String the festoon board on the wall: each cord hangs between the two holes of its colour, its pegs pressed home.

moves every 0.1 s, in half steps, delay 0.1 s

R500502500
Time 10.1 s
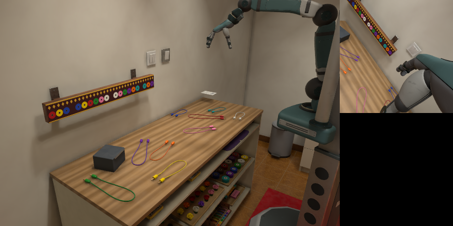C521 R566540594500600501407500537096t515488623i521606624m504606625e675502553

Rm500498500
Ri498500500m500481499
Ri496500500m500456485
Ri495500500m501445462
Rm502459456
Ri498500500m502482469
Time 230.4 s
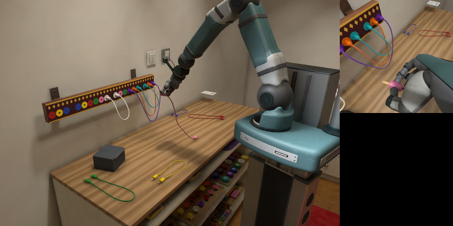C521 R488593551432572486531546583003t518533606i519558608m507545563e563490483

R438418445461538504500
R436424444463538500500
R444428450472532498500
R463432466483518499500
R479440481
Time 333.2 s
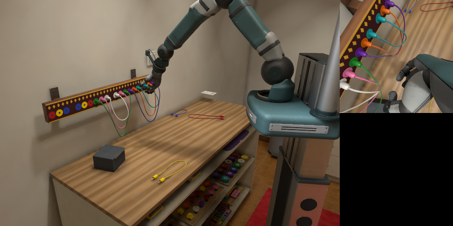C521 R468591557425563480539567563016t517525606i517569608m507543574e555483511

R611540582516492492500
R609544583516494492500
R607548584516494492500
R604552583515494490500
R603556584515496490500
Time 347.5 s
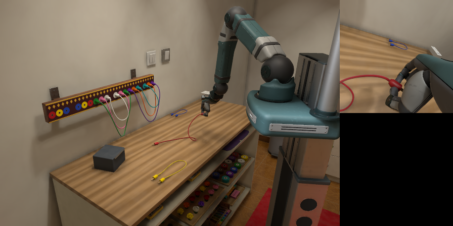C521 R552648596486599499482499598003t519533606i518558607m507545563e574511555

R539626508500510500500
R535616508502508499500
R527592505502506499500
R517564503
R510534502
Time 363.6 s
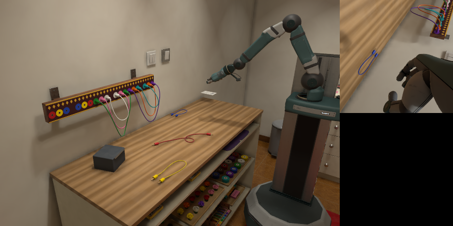C521 R572609673476556579409515461016t517525606i517569607m506543574e667513615

R472550519
R449572534i500495500
R434584543500502500500t500502500i500495500
R426594549i500495500
R420598552t500502500i501495500
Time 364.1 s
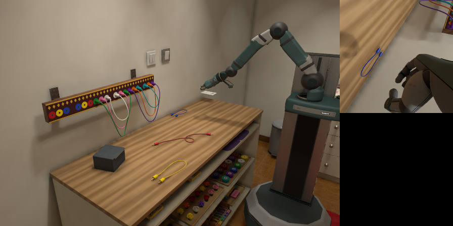C521 R561625681477557579409516462007t518530606i518562608m507543574e654523622

R418600552t500503500i501495500
R421600549501500502500t500504500i500495500
R421600549t500504500i500495500
R419600550501500502500t500504500i500495500
R423600548500500500500t500503500
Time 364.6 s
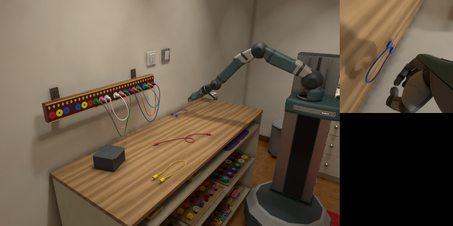C521 R540652695478557579408516463000t518535607i519554608m507543574e634551634

R431598542t500503500i500497500
R455588527501500502500t500503500
R481574511t500504500
R510542498501500502500t500505500
R533514490501502502500t500501499i500499499
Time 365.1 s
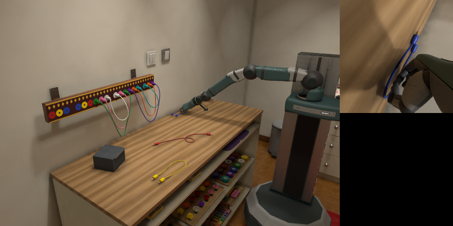C521 R528674704478557579408516464000t518539607i519552608m507543574e627585639

R543502489t501502498i501496498m500500499
R544502491500502500500t501503497i501495497m500500497
R544502491i501495497
R544502491499502498500m500500497
R545502493m500500497
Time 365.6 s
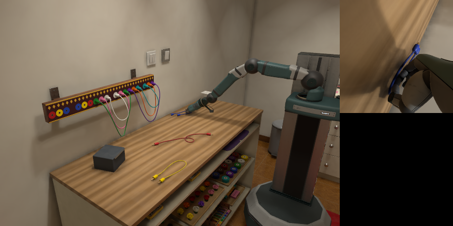C521 R539674701479556580408515465000t518540606i519550607m507543571e629576639

R545502493500502500500m500500497
R545502493500504500500m500500497
R545502493m500500497
R545502493m500500497
R545502493500502500500t500503499m500501498
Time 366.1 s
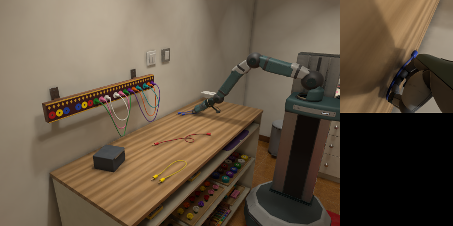C521 R551674698481556580407516467000t518540606i519550607m507543567e631567640

R545502493500504500500i500497499
R545502493t500502499i500498499m500500501
R545502493500504500500
R545504493i501497498
R545502493500504500500t501503498
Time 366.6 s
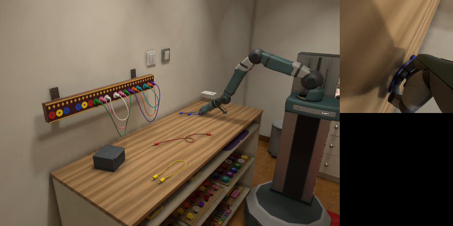C521 R563674696483556581406515470000t517539606i519550608m507544566e634561641

R545502493t501504498i501496498m500501500
R545504493499504498500
R545504493t500503499i500497498
R545504493500504500500
R545502493i500496498
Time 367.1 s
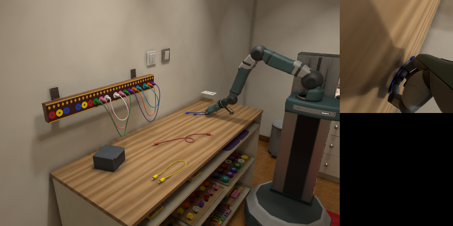C521 R575674693486557581405515472000t517540606i519550608m507544566e636556641

R545502493500504500500t501502499i501497499
R545502493
R545502493500504500500m500499501
R547504492500504500500
R547504492
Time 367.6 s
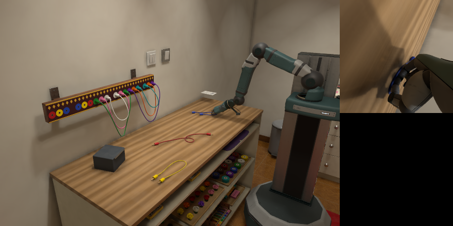C521 R587674691488557581404515476000t518539606i520550608m507544567e639553643

R545504493501504497500t500503499i500497498
R545504493499504498500
R545504493500504500500t500504498
R543504494500504500500t500503498m500501499
R540502495500504500500
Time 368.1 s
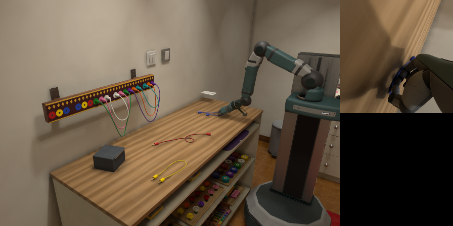C521 R599674688491557582403515479000t517540606i519550608m507544567e642551644

R525502497t501502499m499500500
Rm499500501
hold
Rm500500501
hold
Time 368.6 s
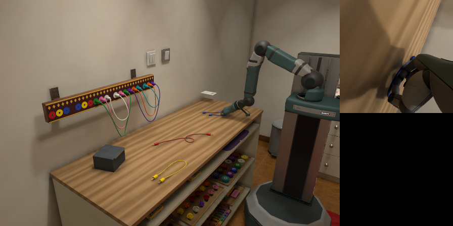C521 R603674688493557582403515481000t517539606i519550608m506544567e643550645

hold
R501504502
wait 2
R496476506498502501500i500498499m500500501
R492450512494508505500t500498500i499503500m500500502
R494446520481520515500t500492500i499512500m500499504
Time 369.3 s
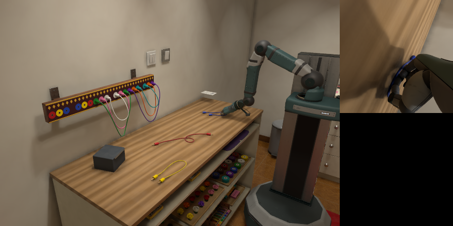C521 R603673688493557582403515481000t518539606i519550608m506544568e644548645

R497458523469532523500t500488500i498517500m500499504
R501476526462538528500t499488501i498514500m500499504
R504490524461540531500t500492501m500500502
R507496525461542531500t500497500m500501502
R509498525461542531500
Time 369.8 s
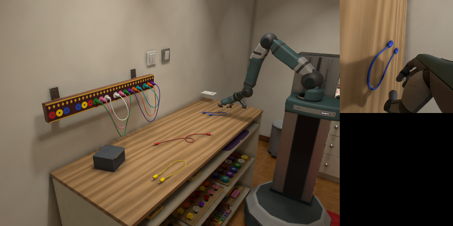C521 R603664693499577564401492508014t517526607i517568608m506543573e651539644

R509496525464542532500
R509496525465542534500
R510496526465544534500
R512496526464544532500
R512498526467544533500
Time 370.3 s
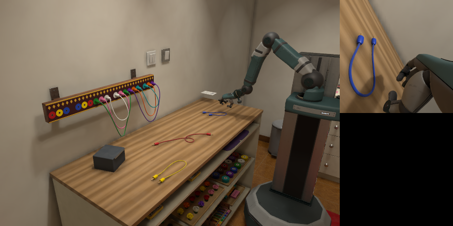C521 R605663699493593535418475551015t517526607i517568608m506544574e655538647

R512500526467544533500
R513502525467544533500
R515504524467546535500
R514504522467546535500
R514504522469544534500
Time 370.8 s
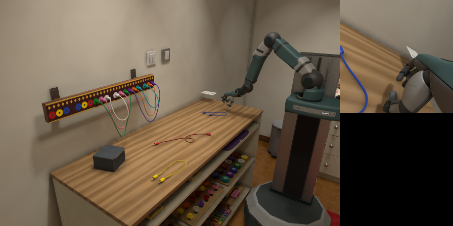C521 R607662705470595509460478589015t517525607i517568608m506544574e659539651

R514504522471544533500
R516502526473542532500
R515494533477536528500
R514490535485528520500
R511492524492516510500
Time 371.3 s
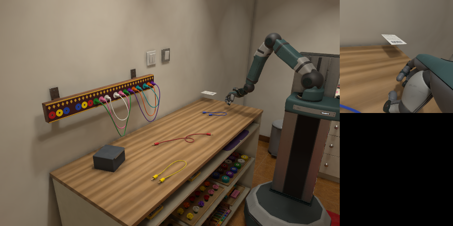C521 R610662711448585502496495600015t517525607i517568608m506544574e661540653

hold
hold
hold
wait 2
R500494500e501490497
R500482500e501478497
